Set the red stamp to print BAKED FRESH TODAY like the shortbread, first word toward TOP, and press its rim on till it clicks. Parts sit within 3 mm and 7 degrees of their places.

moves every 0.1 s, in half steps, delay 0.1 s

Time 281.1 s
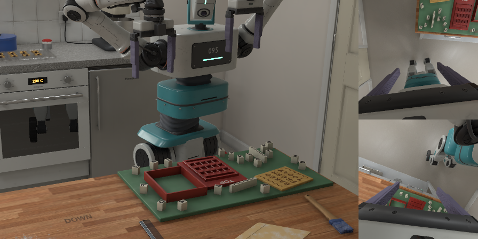C518 R481606681500600500579500562128e416557714 L559593727500600500421500438128e602540787

hold
B500500498
B500500493
B500500485
B500500477
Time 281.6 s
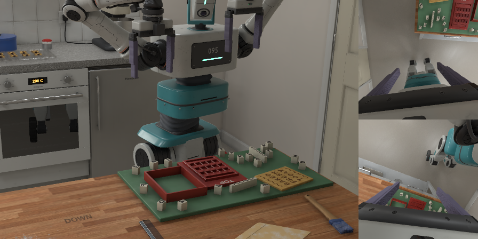C518 R480606682500600500580500561128e416557715 L558593726500600500420500439128e602540786

B500500470
R498500501 B500500463
B500500457
L497500499 B500500451
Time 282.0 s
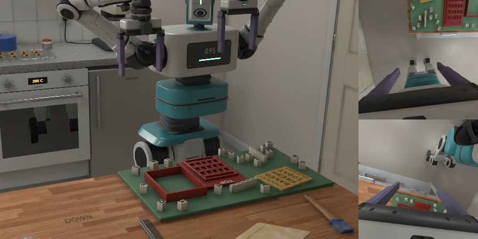C518 R469606686500600500585500552128e409557724 L552593722500600500415500448128e602540778

B500500445
B500500439
R498500501 B500500434
B500500431
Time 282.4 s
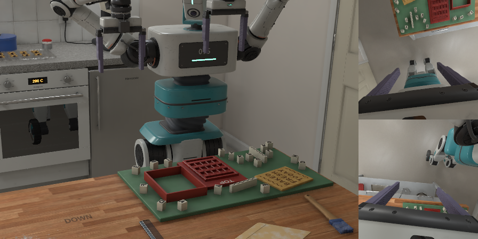C518 R449606697500600500594500534128e398557749 L537593715500600500406500466128e597540758

B500500427
B500500424
B500500421
B500500420
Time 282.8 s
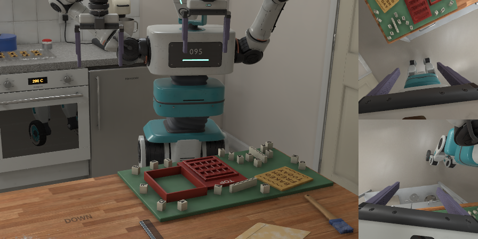C518 R432606711500600500599500514128e393557769 L522593711500600500401500486128e591540744

B500500419
B500500419
B500500419
B500500420
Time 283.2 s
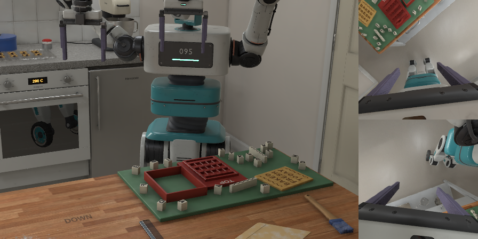C518 R414606737500600500599500486128e393557807 L500593712500600500401500514128e573540722

B500500422
B500500425
B500500428
B500500431
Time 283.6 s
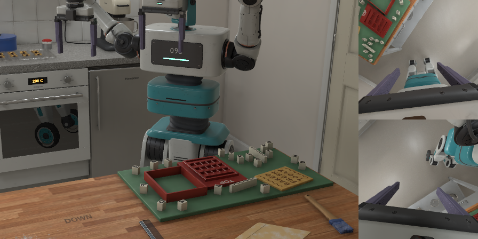C518 R406606758500600500594500465128e399557828 L485593716500600500406500535128e561540712

B500500435
B500500440
B500500446
B500500452
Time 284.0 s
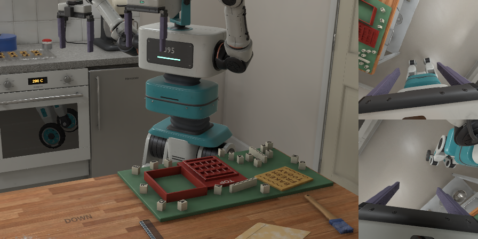C518 R402606782500600500584500446128e412557854 L470593723500600500416500554128e541540702

B500500458
R499500498 B500500464
B500500471
B500500479
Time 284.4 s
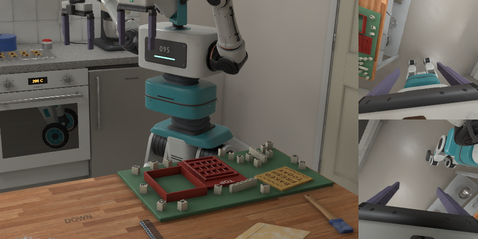C518 R402606793500600500578500437128e419557863 L464593728500600500422500563128e533540700

L502500499 B500500487
R501500497 B500500494
B504500498
B512500500
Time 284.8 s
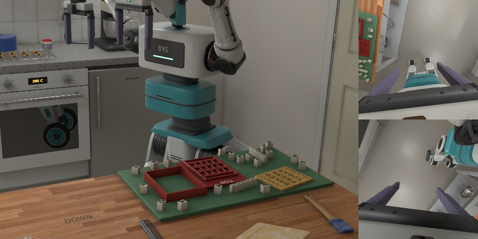C518 R402606797500600500576500435128e422557867 L462593729500600500424500565128e529540698

B523500500
B535500500
L497502495 B545500500
B552500501
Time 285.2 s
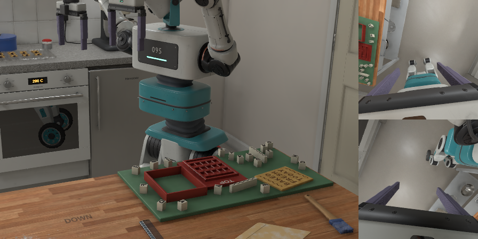C518 R393606786500600500576500435128e412557856 L452593718500600500424500565128e519540687

B557500501
B562500500
B564500500
B564500500
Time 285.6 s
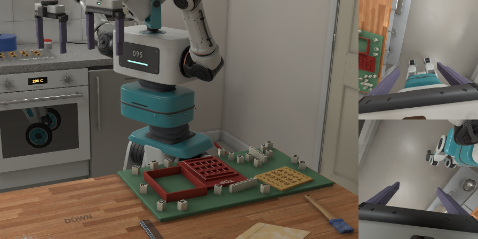C518 R375606765500600500576500435128e395557835 L435593697500600500424500565128e502540667

B563500500
B559500500
B554500500
B547500500
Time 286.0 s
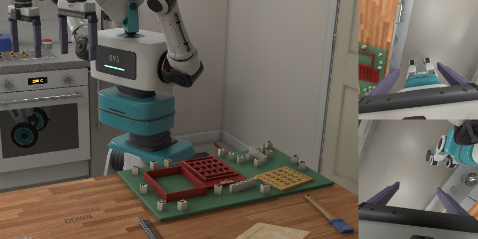C518 R357607744500600500576500435128e377557815 L417593677500600500424500565128e484540647

B538500500
B527500501
B517500501
hold
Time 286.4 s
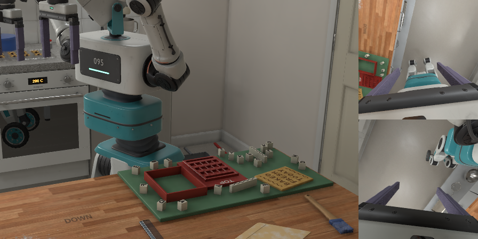C518 R349607734500600500576500435128e368557805 L408593667500600500424500565128e476540637

B501500503
B501500510
B503500519
B504500527
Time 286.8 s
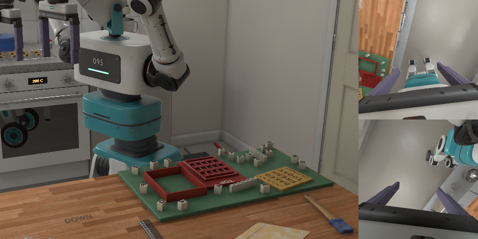C518 R348606731500600500578500437128e366557801 L410593665500600500422500563128e478540637

B505500534
B506500540
B507500546
B508501553
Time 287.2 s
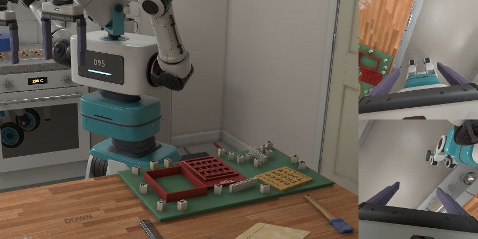C518 R347606715500600500585500447128e355557788 L416593658500600500415500553128e487540638

R501500497 B508501559
L502500499 B509501564
B510500568
B510500572
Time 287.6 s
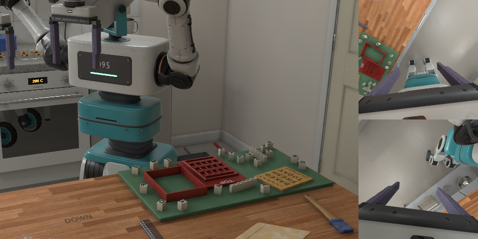C518 R349606690500600500594500465128e343556763 L428593647500600500406500535128e502540642

B510501575
B511501578
B511501580
R499500498 L502500499 B511501581
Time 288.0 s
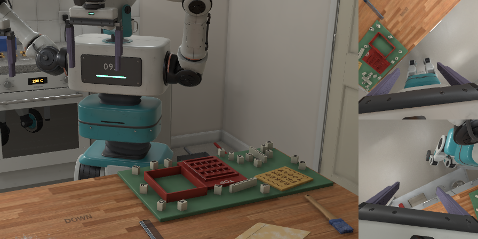C518 R358606661500600500599500488128e335556730 L445593638500600500401500512128e518540650

B511501581
B512501580
B512501579
B511500578
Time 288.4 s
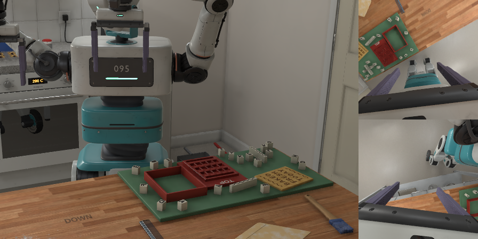C518 R372606636500600500599500510128e334556703 L462593634500600500401500490128e529540660

B510500576
B510501572
B509501568
B509501564
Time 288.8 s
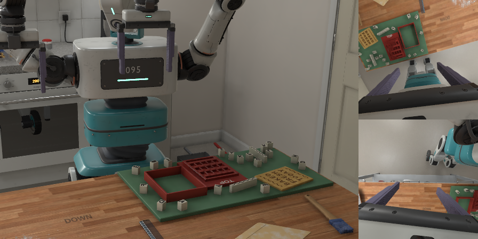C518 R394606613500600500594500535128e342556664 L482593633500600500406500465128e541540678

B508500559
B507500553
R498500501 L497500499 B507500547
B506500540
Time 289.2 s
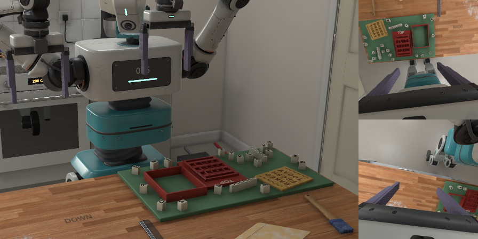C518 R410606602500600500587500549128e349556646 L494593635500600500413500451128e545540687

B505500533
B504500526
R498500501 B503500519
B501500512
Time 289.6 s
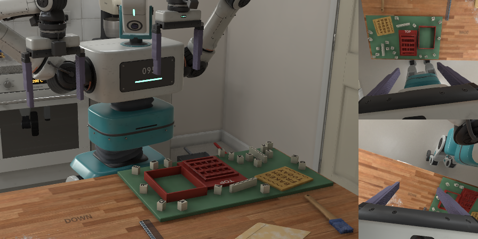C518 R421606596500600500582500557128e357557633 L501593637500600500418500443128e547540694

R498500501
hold
hold
hold
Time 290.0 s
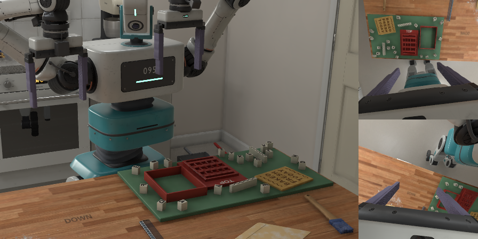C518 R422606596500600500581500558128e358557631 L502593638500600500419500442128e547540696

hold
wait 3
R499500498501502497500
R496500497500504496500
R495498498499506494500
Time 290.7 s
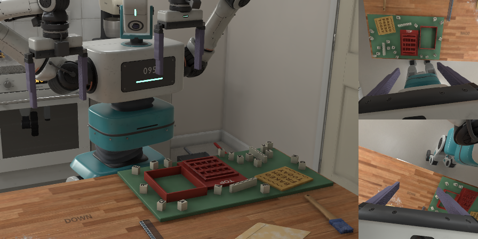C518 R422606595501600500582499558128e357558631 L502593638500600500419500442128e547540696

R495498498500506491500
R495500496502508490500
R494500494502510487500
R494500494503510485500
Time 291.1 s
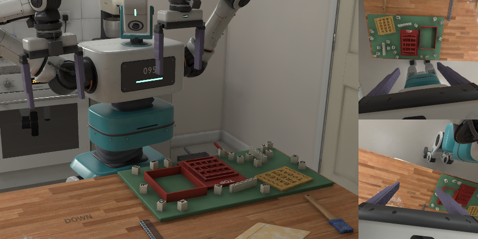C518 R421606595508600501585493553128e353563632 L502593638500600500419500442128e547540696

R494500494503512485500
R496502493502512483500
R500502491504510482500
R502502490506510481500e482546491
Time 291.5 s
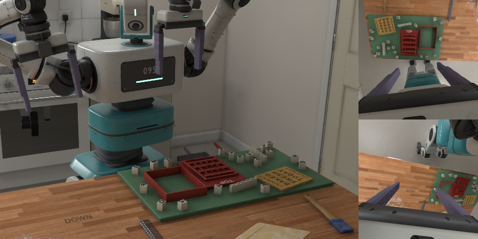C518 R420606593522598501587480545128e349572632 L502593638500600500419500442128e547540696

R504502491506510481500e482552487
R507502492506508481500e484554483
R512502493508508480500e490554481
R519502492508506480500e495556473
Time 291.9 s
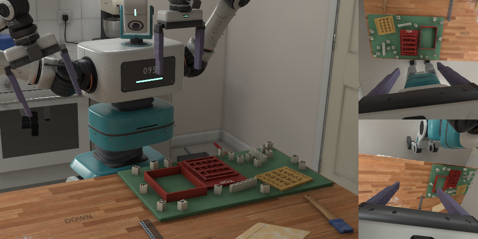C518 R421607591537593504585464538128e345584628 L502593638500600500419500442128e547540696

R525500491508504480500e499556469
R528498492509502482500e506546465
R533496494509498484500e511544460
R538494496509498486500e518542452
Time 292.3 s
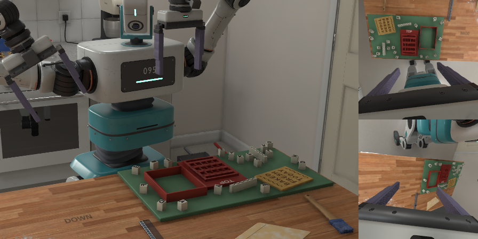C518 R427607590551586509580449533128e346595620 L502593638500600500419500442128e547540696

R541490496505496488500e522532452
R543486500504494491500e524522451
R545484503505494493500e529512453
R548480504503494496500e536504452
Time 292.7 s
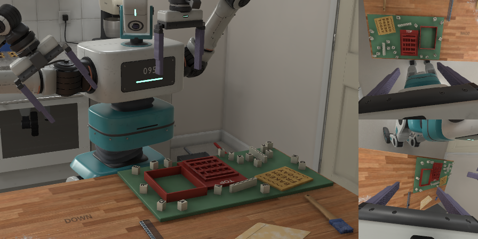C518 R436604589557581515574441533128e352600609 L502593638500600500419500442128e547540696

R548478504502494499500e540496452
R548478506499496503500e538484457 Le502498499
R550482510498498505500e539474463
R556484511500502509500e544464463
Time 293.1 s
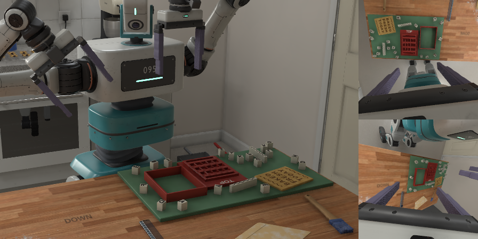C518 R445600590557580518573441535128e359599602 L502593638500600500419500442128e547540696

R562500510502508517500e546454467
R565522507505514522500e548452470
R562540506508520523500e546458476
R556554504509526525500e544460481
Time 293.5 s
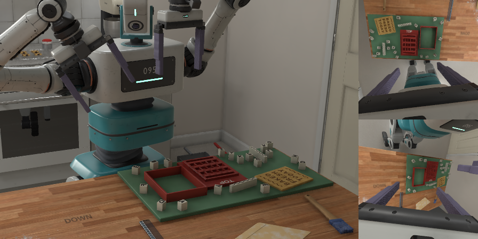C518 R459601592547587517582450529128e370589594 L502593638500600500419500442128e547540696

R547564503508528528500e542462485
R539572502505530527500e541464487
R530574500502530526500e538466491
R520570499501528524500e536468495
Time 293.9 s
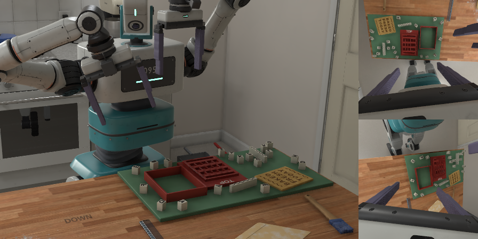C518 R470615593531594513594468508128e380580590 L502593638500600500419500442128e547540696

R512566498498528522500e534472496
R507562496497526520500e530474498
R502556495496524518500e530474500
R497548495495522516500e526476502
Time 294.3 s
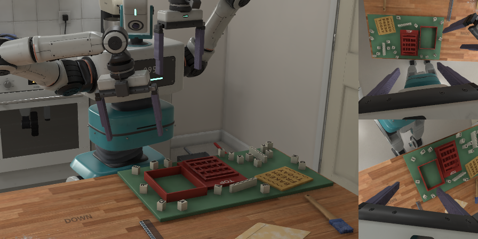C518 R473631592514599507598487485128e390572589 L502593638500600500419500442128e547540696

R494542494496518514500e522480502
R492536493495516512500e519484501
R492530493496514509500e514486501
R493524495497512506500e513488502
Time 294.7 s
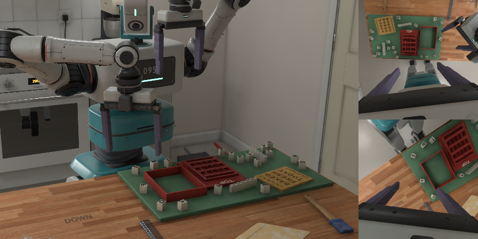C518 R472640591504600502596497471128e394568589 L502593638500600500419500442128e547540696

R494518497497508506500e510492502
R495512498497504504500e508494503
R496506497499504503500
hold
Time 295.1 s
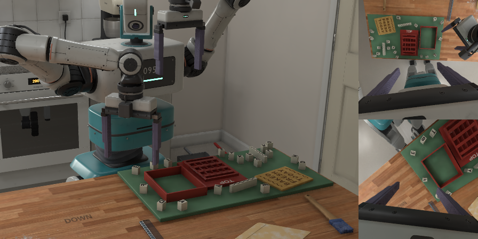C518 R470644590500600500594500466128e395567589 L502593638500600500419500441128e547540696

R500500500500500500500
hold
hold
L507514505500492500460
L517532511500484500460
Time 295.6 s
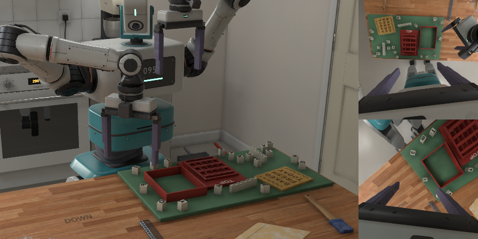C518 R470644590500600500594500465128e396567589 L502594638500600500420500440128e548540697

L534556521500470500460
L547580529500458500500e540510542
L557596535500448500460e544512549
L563604537500444500460e546516548
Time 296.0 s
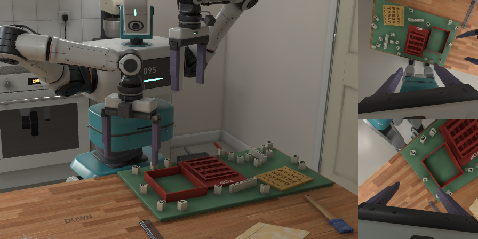C518 R470644590500600500594500465128e396567589 L512611644500600500442500418086e557543705

L563608539500444500460e541518544
L562606540500444500465e535520540
L562606540500442500500e532520535
L562604540500442500500e540532529
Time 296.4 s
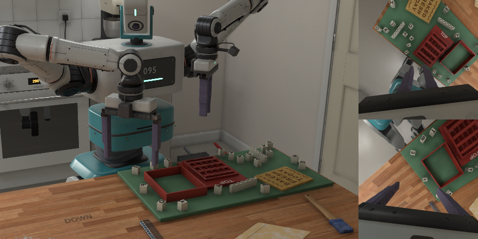C518 R470644590500600500594500465128e396567589 L526635653500600500483500401030e565547714

L558598537500448500500e556554520
L551588532500454500500e562570515
L537564523502466499500e547560512
L524540515501478497500e524534508
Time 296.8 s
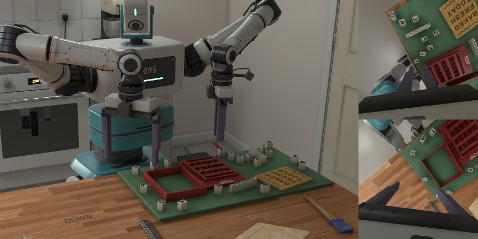C518 R470644590500600500594500465128e396567589 L537654660499600500517500402030e577560718

L510526506499490498500e513520500
L503520501e510516493
L502512499e503510494
hold
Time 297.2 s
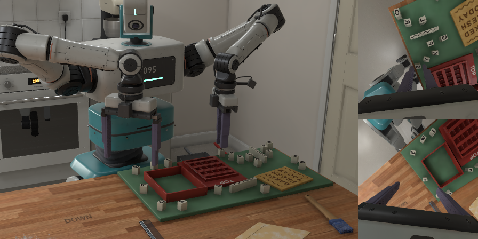C518 R470644590500600500594500465128e396567589 L538659661500600500522500402030e580564718

hold
hold
L501514502500498500500
L501528502e511520490
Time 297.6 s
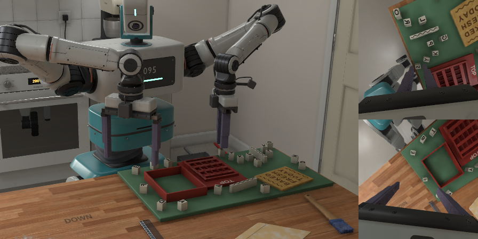C518 R470644590500600500594500465128e396567589 L538659661500600500522500402030e580564718

L501528502e512526489
L500520500500500500488e511522492
L500510500e507514496
hold
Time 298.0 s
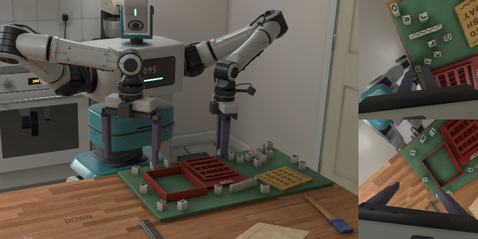C518 R470644590500600500594500465128e396567589 L538665661500600500522500403030e582568715

hold
L500496500
L500470500
R502500499500502500460 L500442500500498500500
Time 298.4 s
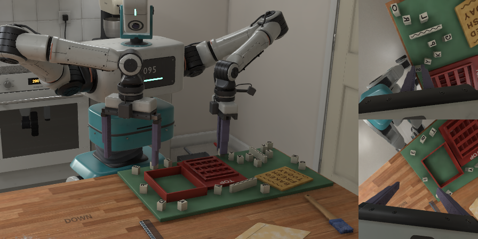C518 R470644590500600500594500465128e396567589 L539662661500600500523500403020e582568717

R507502501500512500460 L498440496500486500500
R517504502500526500460 L497456490500472500500
R534508500498548501500 L497476481500446500500e480472488
R550510501500570500500 L495494473500422500500e478468475
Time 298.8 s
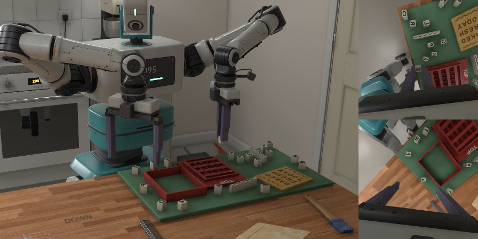C518 R474645590500600500584500446113e401565589 L538652659500600500545500411020e579563718

R560512502500584500460 L495500469500406500500e476470467
R564514502499592498460 L492500468500398500500e472470468
R564514502499594498460 L491500466500394500500e469468467
R564512502499594498460e565496504 L491500466500394500500e467470468
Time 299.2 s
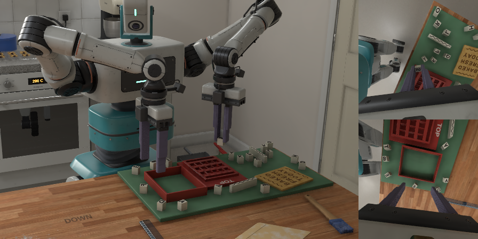C518 R486648590499600500540500408088e412561590 L536652653500600500590500457020e575558713

R566512501499594498460e565502504 L493500465500394500500e480486470
R566514501499596498465e567496512 L493500465498394501500e482490471
R564514502499596498500e567496516 L494500467497394499500e482492471
R564514502499594498500e562510510 L492500468499394498500e481492469
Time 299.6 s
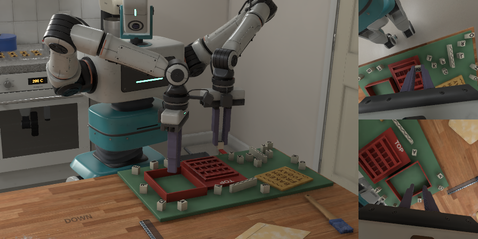C518 R503651591499600500459500409029e432560593 L535652644500600500589500546020e568553704

R564512502499594498500 L491500466500396500500e477490469
R564512502499596498500e562514515 L493500465498396501500e481494472
R566512501499596498500e559520514 L494500467498394501500e479494473
R564514502499594498500e561522517 L492500468500396500500e481498472
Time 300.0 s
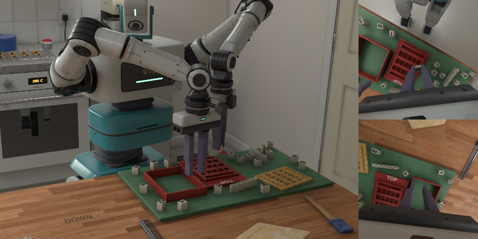C518 R515653591499600500413500451029e443562595 L533652638500600500538500592020e565552698

R560514502500588500500e556526516 L492500468500402500500e476494472
R553512502499578498500e549524515 L494500472500412500500
R539508502499556498500 L496502480499436498500
R523506501499536498500 L496506488497460499500
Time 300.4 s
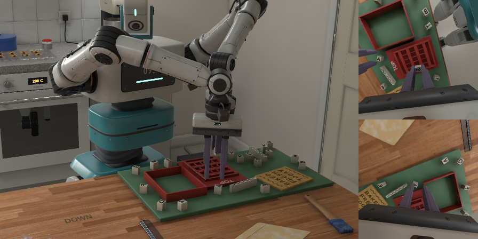C518 R529656592500600500401500515029e457568600 L532653631500600500465500594020e557549691

R511510499 L497514495498482501500
R502516499500504500500 L499518498
R500514500e501512493 L502512499500500500500
L500504500
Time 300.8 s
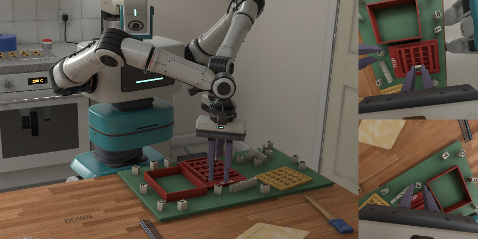C518 R530659592500600500403500523029e459569600 L531655630500600500457500590020e556550690

hold
hold
R500510500 L500514500
R500522500 L498526501
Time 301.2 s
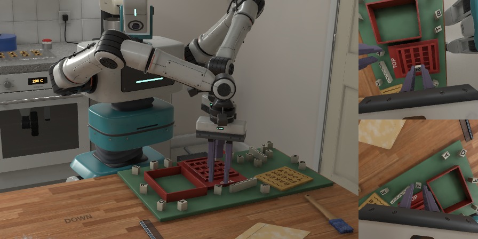C518 R530660592500600500403500523029e459571599 L531657630500600499457501590020e556550689

R500524500 L498528501503500501500
R500520500 L500522500
R499514498 L500518500
R499508498500500500488 L501514502499500498503
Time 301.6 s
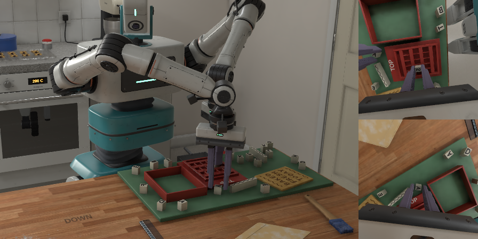C518 R530664592500600500403500523029e459572599 L531661630500600501457499590020e557552687

R500504500
hold
hold
hold
